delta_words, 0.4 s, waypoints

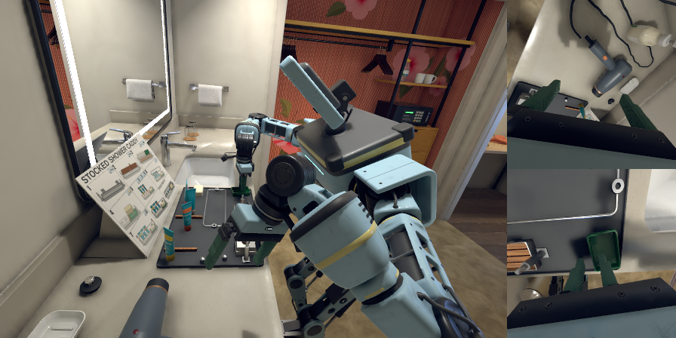R -8 507 925, 1 100 0, -26 1 97, 26. L -4 359 350, -41 91 -6, -78 -38 -49, 110. Base. Camera 567, 3 41 91, 100 -8 0

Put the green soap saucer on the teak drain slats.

R right 2 down 31 away 1 tipaway 0 L right 0 B500500500
